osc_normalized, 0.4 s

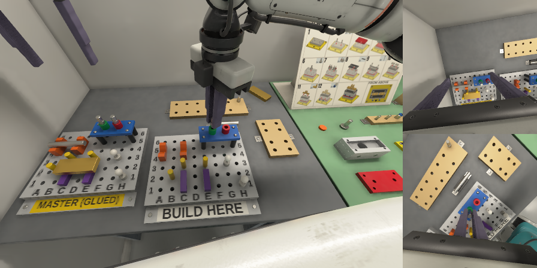R 402 -104 974, 0 0 -100, -93 -38 0, 14. L 570 233 1088, 0 0 -100, -14 -99 0, 121. Base. Head -12 51. Camera 144 -16 1254, 61 -13 -78, -21 -98 0

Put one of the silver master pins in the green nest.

[0.000, 0.000, -0.025, 0.000, 0.000, 0.000, 1.00, 0.000, 0.000, 0.000, 0.000, 0.000, 0.000, -0.90, 0.000, 0.000, 0.000, 0.000, 0.000]
